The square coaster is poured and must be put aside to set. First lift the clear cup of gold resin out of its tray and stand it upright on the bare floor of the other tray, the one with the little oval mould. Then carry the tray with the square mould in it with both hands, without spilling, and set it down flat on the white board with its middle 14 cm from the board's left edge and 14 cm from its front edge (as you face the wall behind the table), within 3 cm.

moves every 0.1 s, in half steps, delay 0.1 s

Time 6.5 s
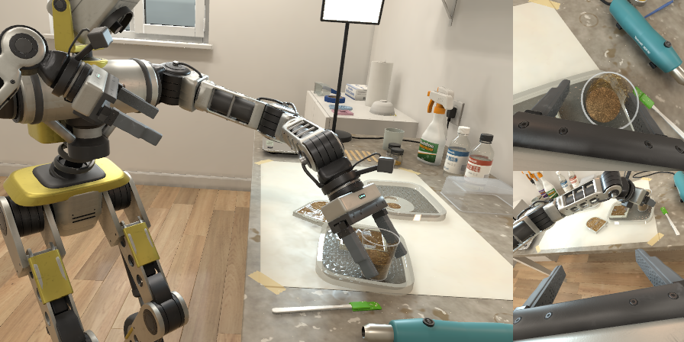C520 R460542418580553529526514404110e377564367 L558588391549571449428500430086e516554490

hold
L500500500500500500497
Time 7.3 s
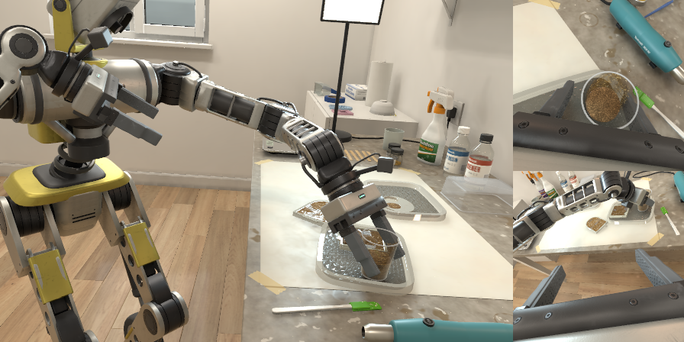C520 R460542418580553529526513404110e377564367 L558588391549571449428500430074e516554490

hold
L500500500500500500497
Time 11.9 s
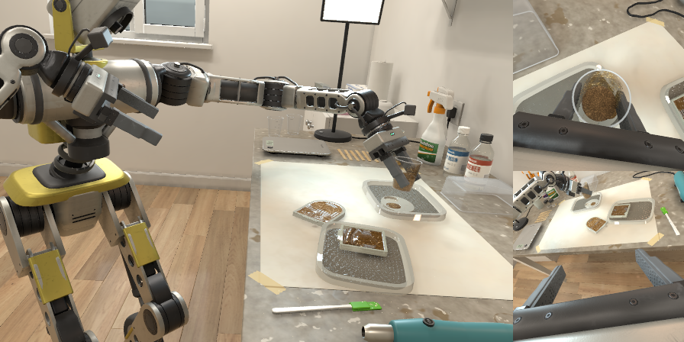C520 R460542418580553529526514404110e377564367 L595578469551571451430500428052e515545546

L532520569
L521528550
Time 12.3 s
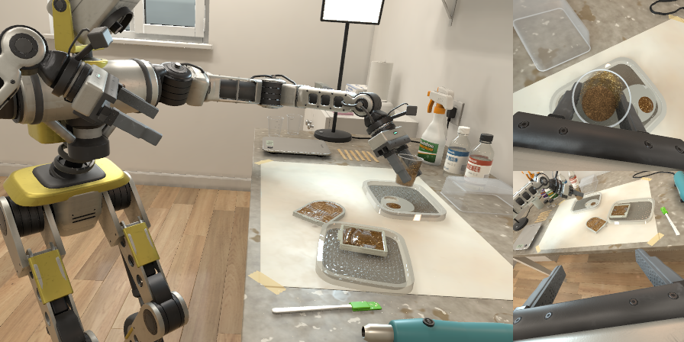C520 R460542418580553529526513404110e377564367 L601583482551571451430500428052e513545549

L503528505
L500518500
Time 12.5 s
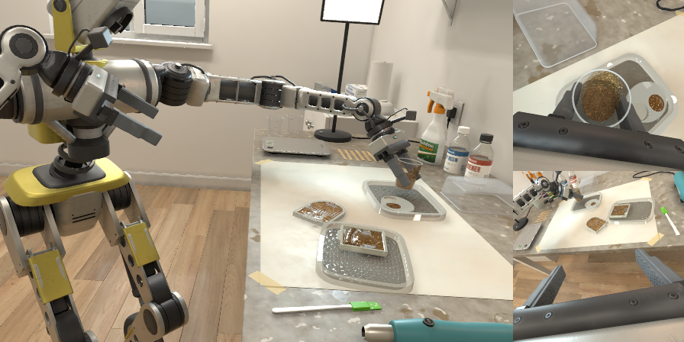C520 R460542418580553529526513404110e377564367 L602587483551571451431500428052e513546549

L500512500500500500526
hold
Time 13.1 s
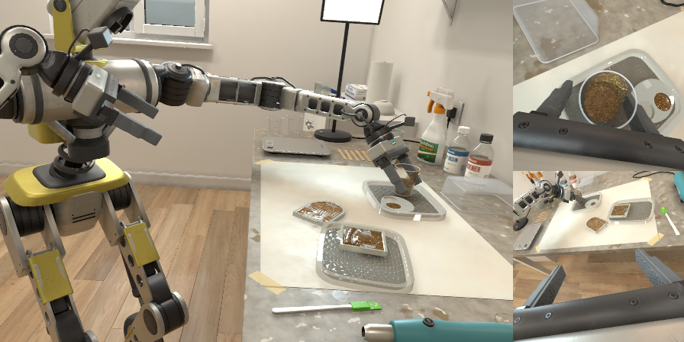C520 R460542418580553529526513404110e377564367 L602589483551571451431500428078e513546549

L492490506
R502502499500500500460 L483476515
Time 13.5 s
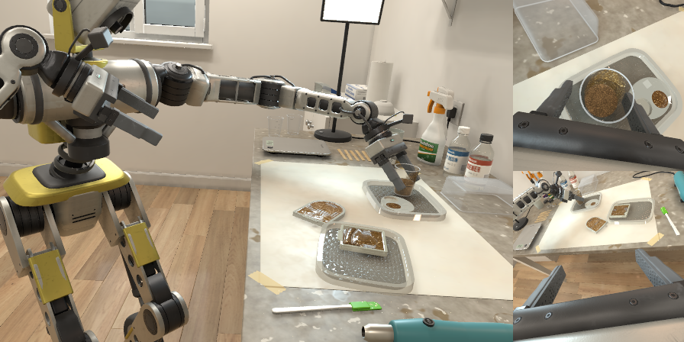C520 R460543418580553529526513404083e378564367 L600585485551571451431500428078e510543554

R551524481497510499460 L454440524500506500500
R571534473496514497470 L456446496498512501500
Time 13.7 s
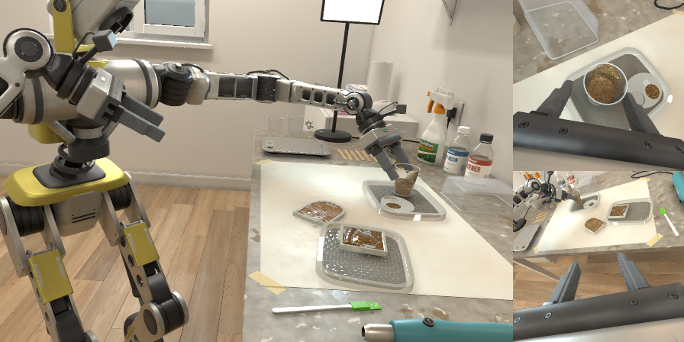C520 R464544416581553526523513404043e380565368 L595579490551571451430501428078e507540559

R589544467495518498500 L465462454500522500500
R596546464495520498500 L471476419500530500500
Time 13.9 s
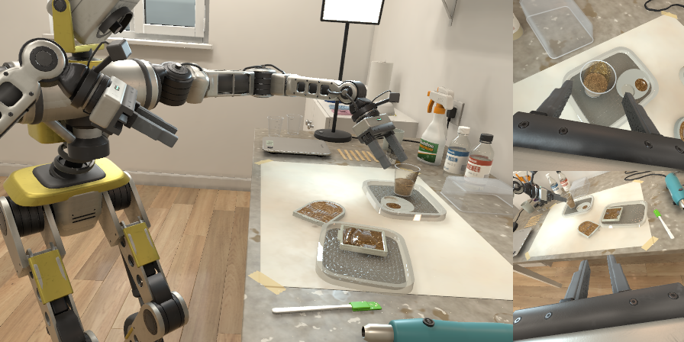C520 R472548413582553521518511402028e384567370 L590573488549570448427500432078e507539559

R599548462495520498500 L472484394501536502500
R598548463495520498500 L474486388501536502460e539516437
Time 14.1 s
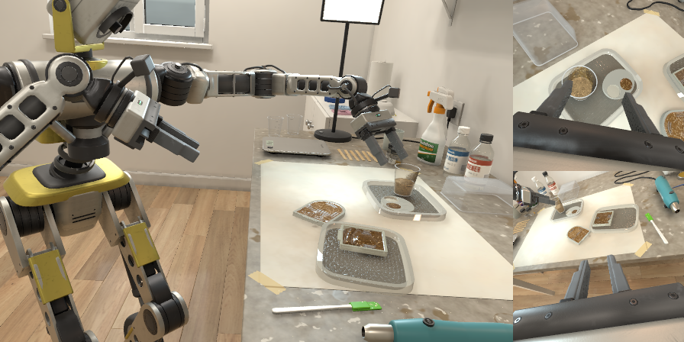C520 R482554409584553514511510401028e389569372 L587571478542571443419500441078e510542554

R598548463495520498500 L477492389498538501460e539514429
R598548463495522498500 L476496392498538501460
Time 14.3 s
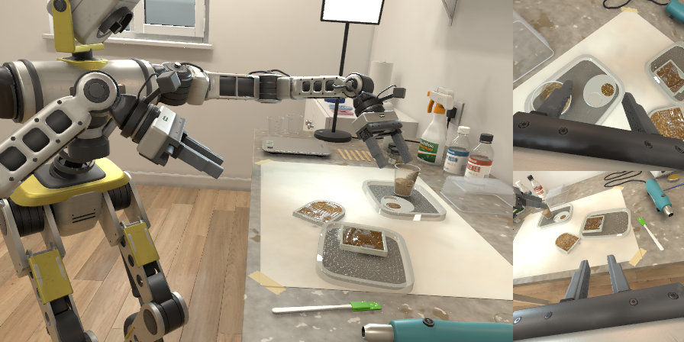C520 R493559405585553507504507400028e394571375 L584570466533571438412500453060e514543546

R598548463495522498500 L474506397500538500480
R598546463495520498500 L475508399500538500500
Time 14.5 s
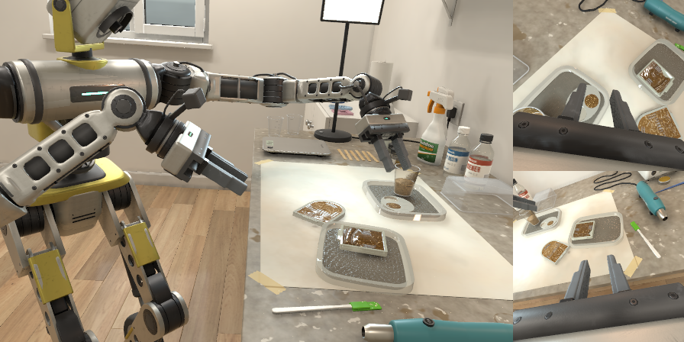C520 R506565400585552498494505400028e400572378 L581570452521571433405500469025e518545538

R597546461495520498500 L477512405500536500500
R595546462494520496500 L477518409500534500500
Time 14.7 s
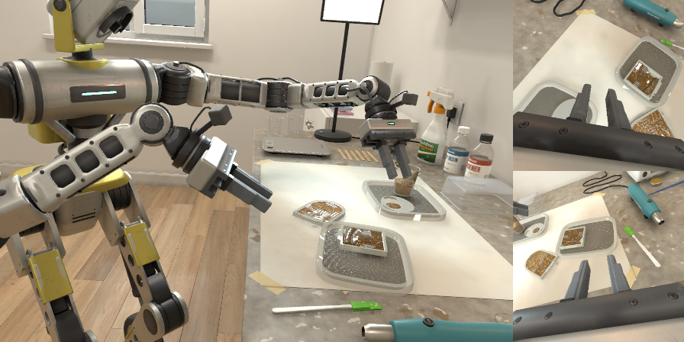C520 R513569397585552493489504401028e406572382 L579571444514571431402500480025e520547528

R589544465496520495500 L481526423499526498500
R580538469496518497500 L486532436500516500500
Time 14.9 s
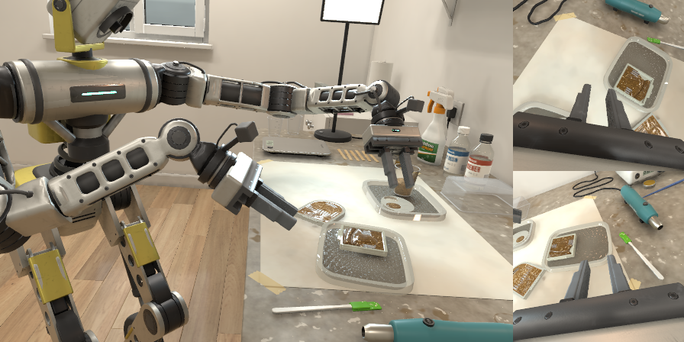C520 R523574393585551486482502402028e413571387 L576573435506571430400500492025e521548520

R562528477497512499500 L491530458
R540516486497508499500 L495520476500502500500
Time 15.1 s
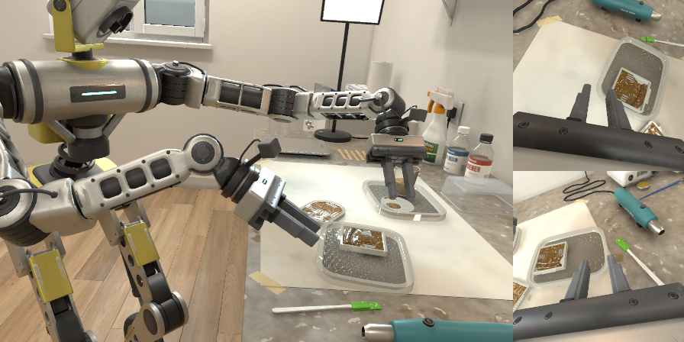C520 R531578390584551480477501403028e418570391 L575576429502571430400500496025e521549515

R518506492 L498512492
R505500497499502498500
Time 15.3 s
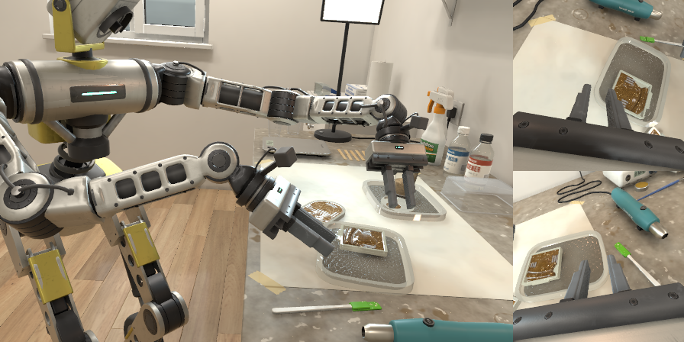C520 R535580389583550478474500403028e419569392 L575578427502571430400500497025e521549514

L500500500
hold
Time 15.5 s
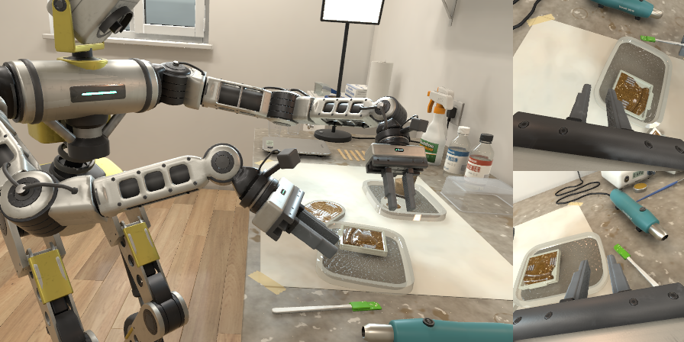C520 R535580389584550477474500403028e419569392 L575579427502571430400500497025e521549514

hold
hold
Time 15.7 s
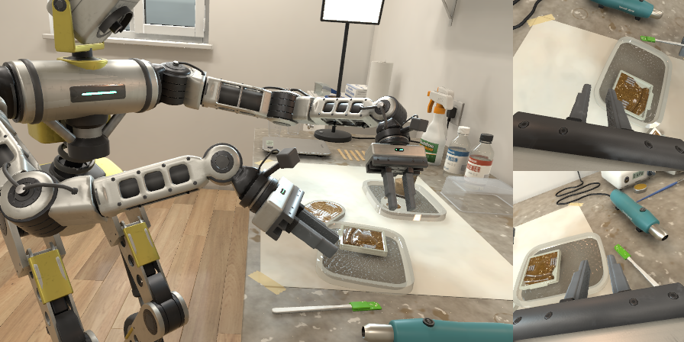C520 R535580389584550477474500403028e419569392 L575578427502571430400500497025e521549514

R506508495500500500497 L500506496
R514518491 L499512489
R521530488 L500524480
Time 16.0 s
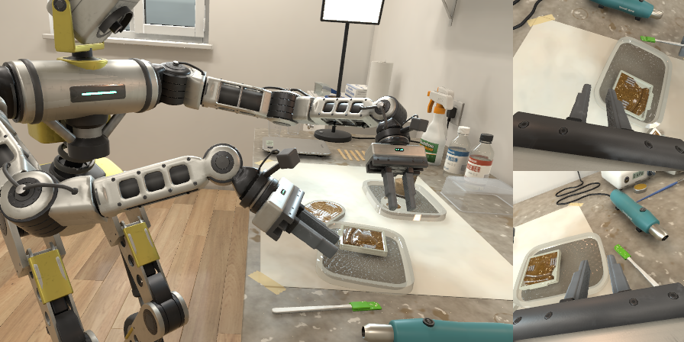C520 R536581388584550477474500403025e420569393 L575579426502571430400500497025e521550514

R524538485500502500500 L500530476
R520538486 L500538476
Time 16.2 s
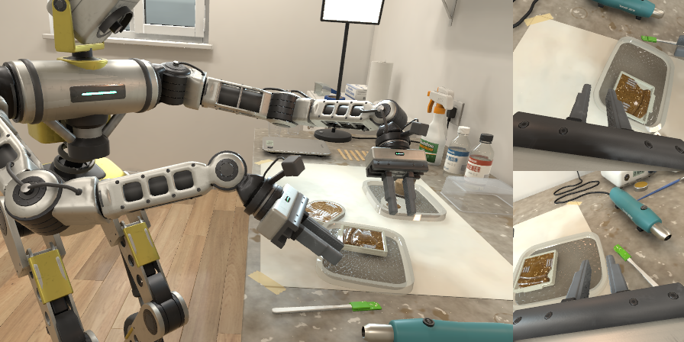C520 R538584387584550477474500403025e422569395 L575582424502571430400500497025e521551511

R513532494 L499538478497500499500
R504522498 L499532485
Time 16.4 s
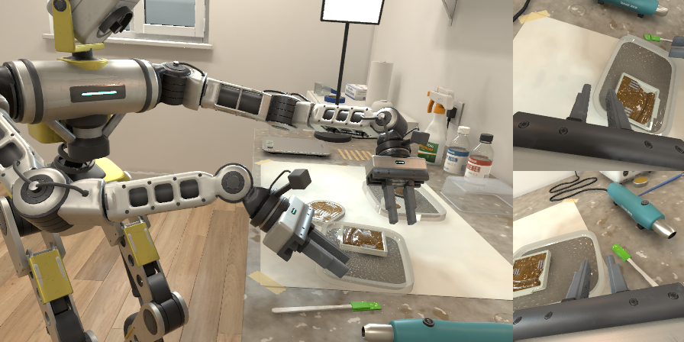C520 R540588386583550477473500404025e423569397 L575586421502571429400500497025e521553509

R500512500 L500524491
R499506498 L500516496
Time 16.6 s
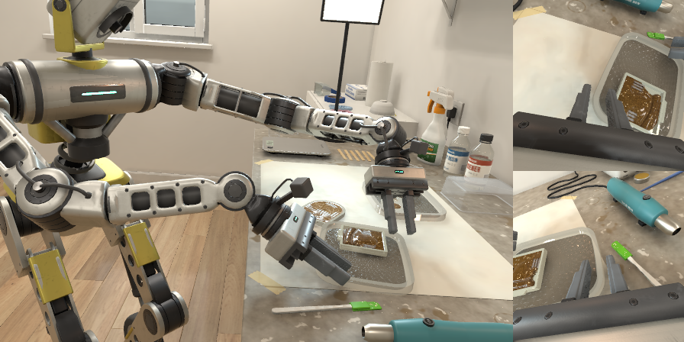C520 R540590386583550477473500404025e423570397 L575589420502570429400500497025e520554508

L499510498
L500504500
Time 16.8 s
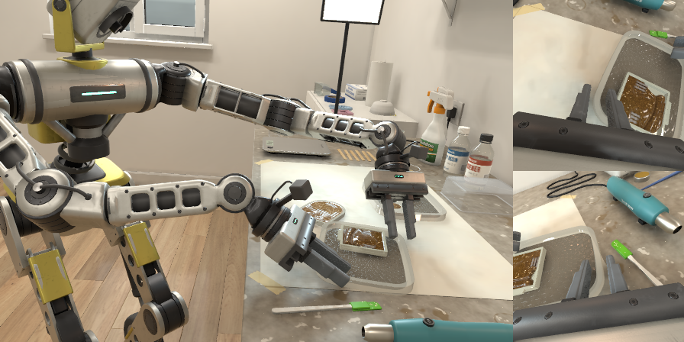C520 R540591385583550477473500404025e423570397 L574591420502570429400500497025e520554508

hold
R500498500500500500475 L500500500500500500475
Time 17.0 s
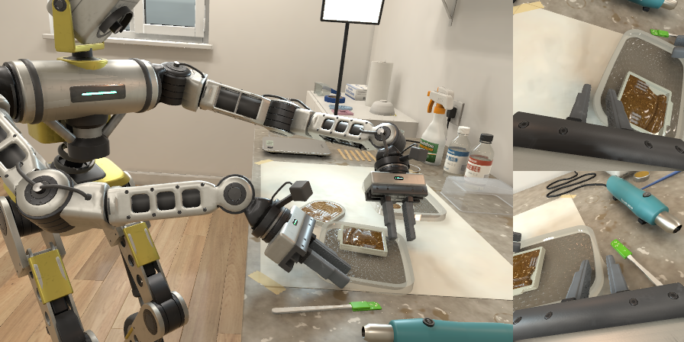C520 R540591385583550477473500404025e423570397 L574591419502570429400500497025e520555508

hold
hold
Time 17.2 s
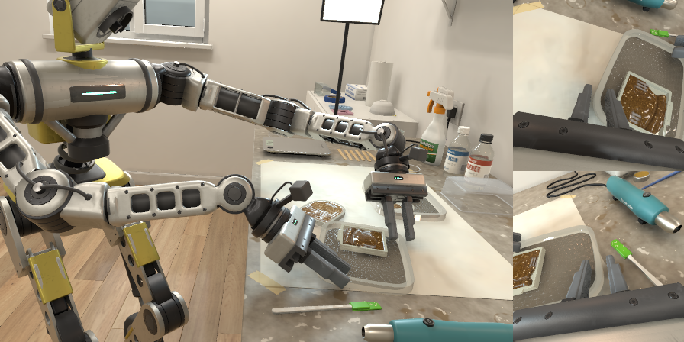C520 R540591386583550477473500404010e423570397 L574591419502570429400500497010e520555508

hold
hold
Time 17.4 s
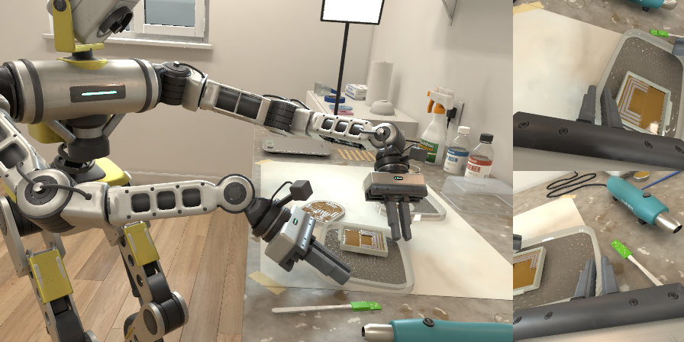C520 R540591386583550477473500404010e423570397 L574591419503570429400500497010e520555508

R500500500
hold
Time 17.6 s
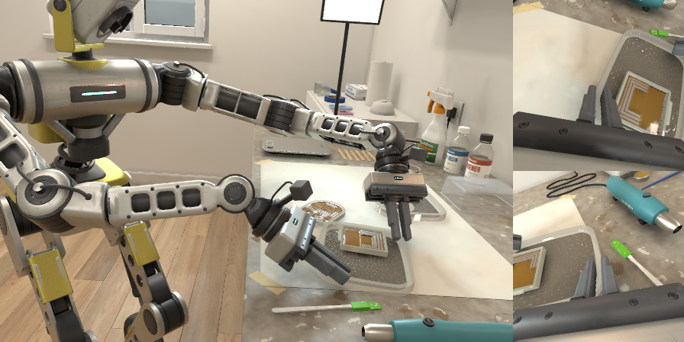C520 R540591386583550477473500404010e423570397 L574591419503570429400500497010e520555508

hold
R500494500 L501494502
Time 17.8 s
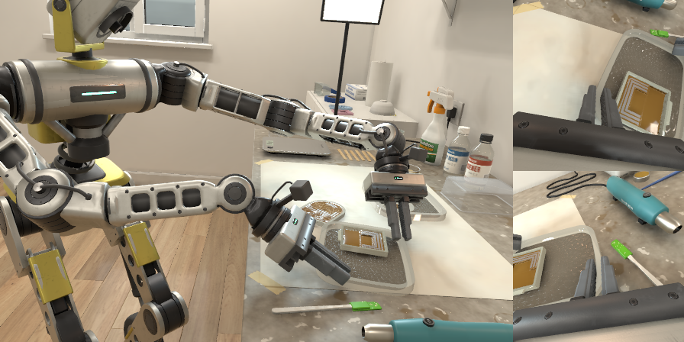C520 R540591386583550477473500404010e423570397 L574591419503570429400500497010e520555508

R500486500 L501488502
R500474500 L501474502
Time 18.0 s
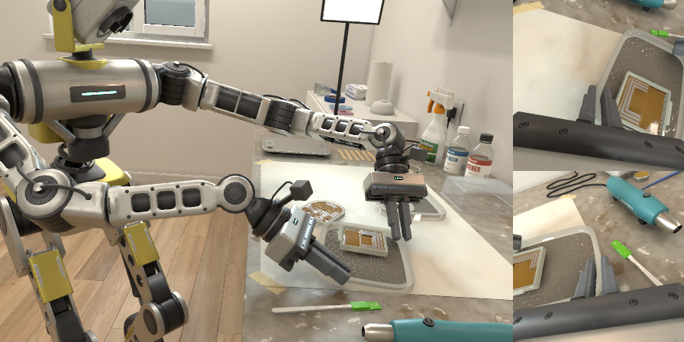C520 R541590386583550477473500404010e423569397 L574590419502570429400500496010e520554508

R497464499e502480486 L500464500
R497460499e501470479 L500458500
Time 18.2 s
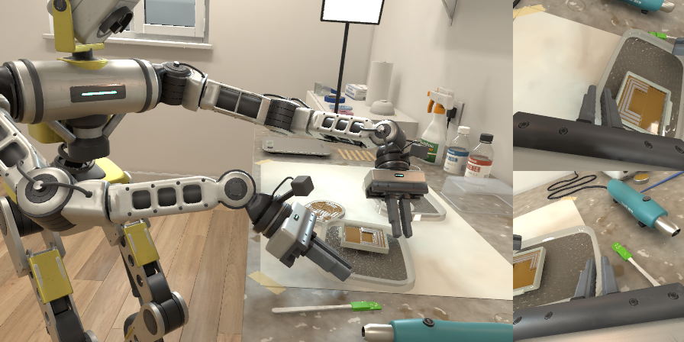C520 R541587386583550477473500404010e423567396 L574588419502570429400500496010e520553508

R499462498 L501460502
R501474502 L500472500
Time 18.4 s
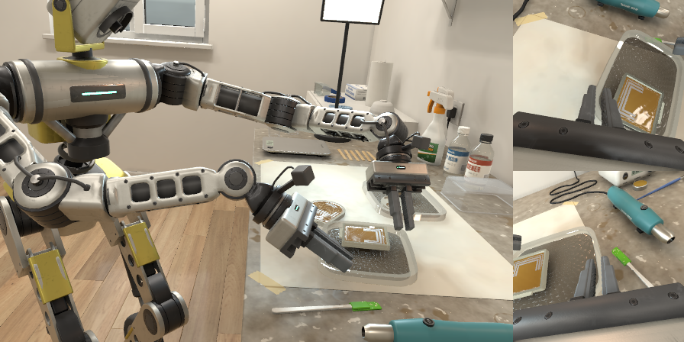C520 R540583385583550477473500404001e423564394 L575583420503570429400500496002e521551508

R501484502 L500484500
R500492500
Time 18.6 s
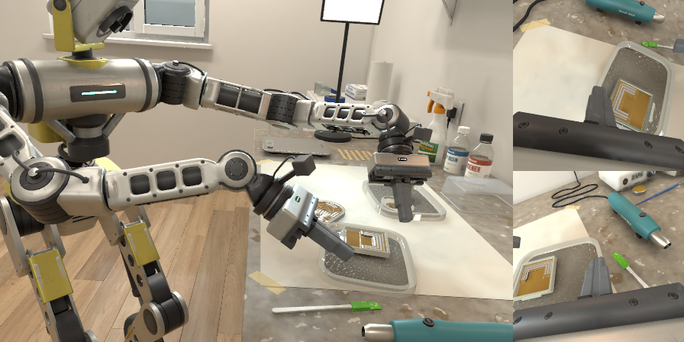C520 R540580385583550477473500404000e423564394 L575580420503570429400500497000e521550508

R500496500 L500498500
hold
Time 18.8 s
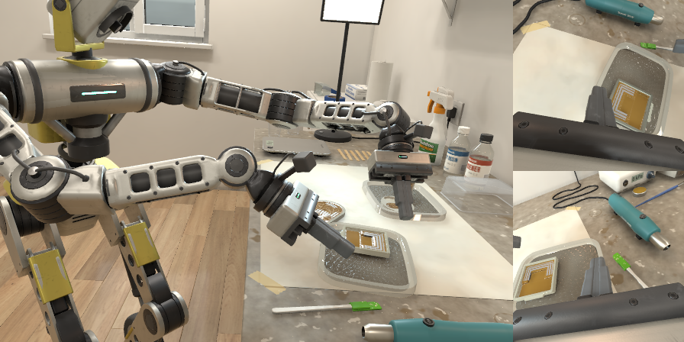C520 R540579385583550477473500404000e423563394 L574580420503570429400500497000e521550508

R500500500500500500526 L500500500500500500525
hold
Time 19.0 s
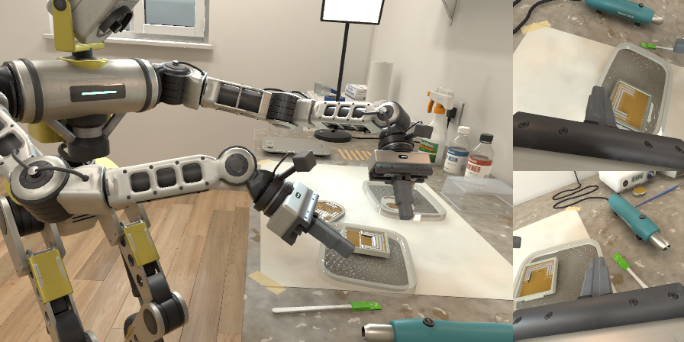C520 R540579385583550477473500404000e423563394 L575580420503570429400500497000e521550508

hold
hold
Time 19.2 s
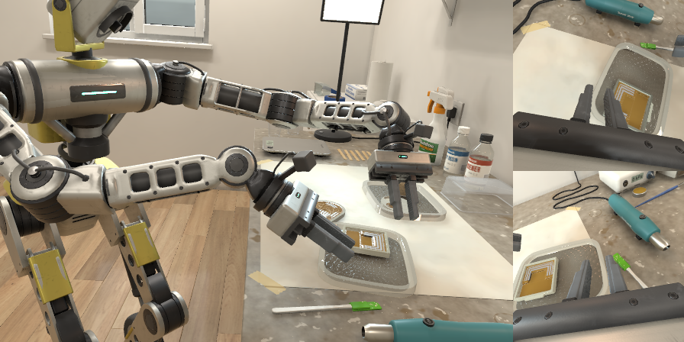C520 R540579385583550477473500404026e423563394 L575580420503570429400500497025e521550508

hold
R500504500 L500502500
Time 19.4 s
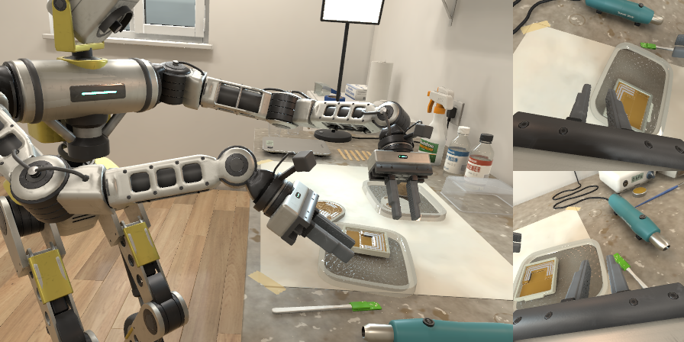C520 R540579385583550477473500404026e423563394 L575580420503570429400500497025e521550508

R502510499 L500506500
R503526496 L501516497
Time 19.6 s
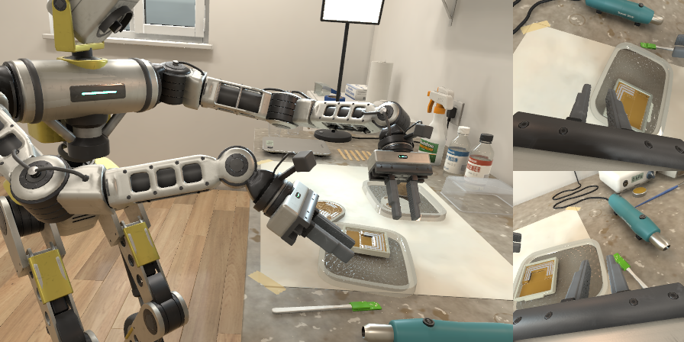C520 R540580385583550477473500404026e423564394 L575580420503570429400500497025e521550508

R503540496 L503526496
R502544495 L502534495
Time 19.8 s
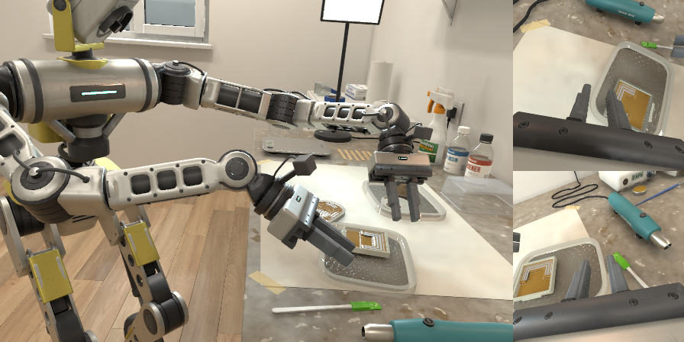C520 R541583385583550477473500404026e423565395 L575582419503570429400500497025e521551507

R501536497 L502536495
R502526499 L502532495502500499500
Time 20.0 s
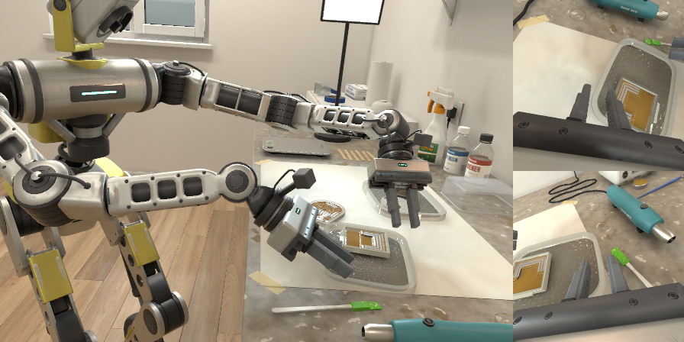C520 R541588384583550477473500404026e423567395 L575586419502570429400500497025e520552507

R501516502 L501526497
L500518500
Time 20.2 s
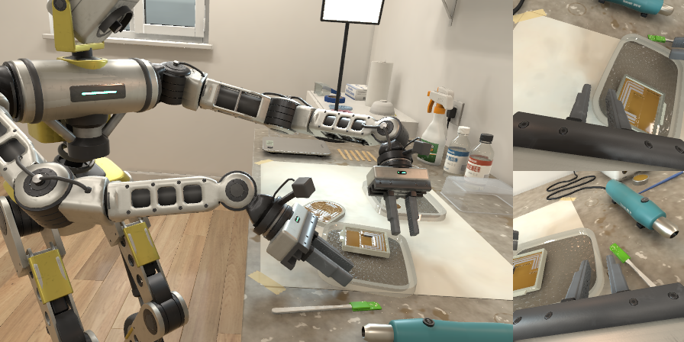C520 R541590385583550477473500404026e423567396 L575589418503571429400500497025e520553506

R500502500 L500510500
hold
